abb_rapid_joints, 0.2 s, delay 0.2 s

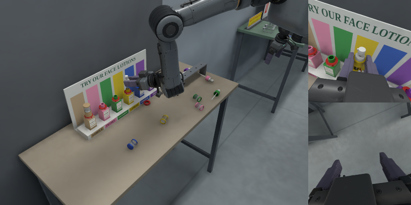R joints -29 10 -7 129 -5 -89 1, 299 -238 933, 19 -6 -98, 25 -96 11, 94. L joints 32 77 -117 95 76 -51 87, 330 640 974, 71 64 -29, 67 -74 2, 29. Torso joints 578. Base. Camera -647 919 1611, 73 -31 -60, -39 -92 0
T_ROB_R: MoveAbsJ [-28.7,10.5,-7.0,128.9,-4.7,-88.9,1.1], vmax, fine, tool0;
T_ROB_R: g_MoveTo 94.0;
T_ROB_L: MoveAbsJ [31.9,77.1,-116.6,94.8,76.1,-51.2,87.4], vmax, fine, tool0;
T_ROB_L: g_MoveTo 28.6;
Set_torso [577.9];
Set_base [0.0,0.0,0.0];

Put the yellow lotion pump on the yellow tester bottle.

T_ROB_R: MoveAbsJ [-28.7,10.4,-7.0,128.9,-4.7,-88.9,1.0], vmax, fine, tool0;
T_ROB_L: MoveAbsJ [31.6,76.4,-116.5,93.8,75.7,-51.4,88.0], vmax, fine, tool0;
T_ROB_L: g_MoveTo 18.7;
Set_base [-0.1,0.2,0.0];
